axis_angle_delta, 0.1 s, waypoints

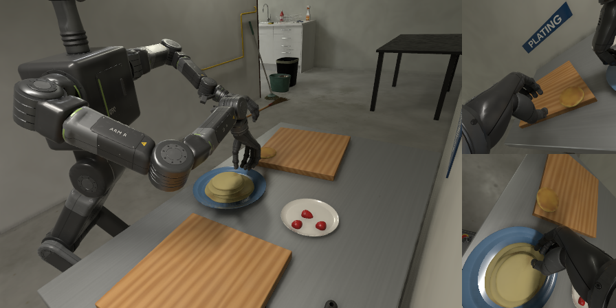R 427 68 70, -24 -29 -93, 60 71 -37, 19, tips 15 30 124, 21 64 126, 4 64 126, -13 65 122, -28 66 110. L 446 305 141, 44 -10 -89, -87 22 -45, 32, tips 15 -23 125, 21 -70 125, 4 -71 125, -13 -71 121, -28 -72 109. Base. Camera 547 -786 579, -15 87 -47, 99 13 -8

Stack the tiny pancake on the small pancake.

right position: 1.4 0.7 4.9; gripper: 3.5; thumb: 0.0 -0.9 0.0; index: 0.0 0.8 0.0; middle: 0.0 0.8 0.0; ring: 0.0 0.8 0.0; little: 0.1 0.9 0.0
left position: 0.6 -3.5 -2.9; rotation: -0.17 -0.84 0.52 10.9; gripper: 3.2; thumb: 0.0 0.0 0.0; index: 0.0 -0.1 0.0; middle: 0.0 0.0 0.0; ring: 0.0 0.0 0.0; little: 0.0 0.0 0.0
base: 0.0 -0.1 0.0
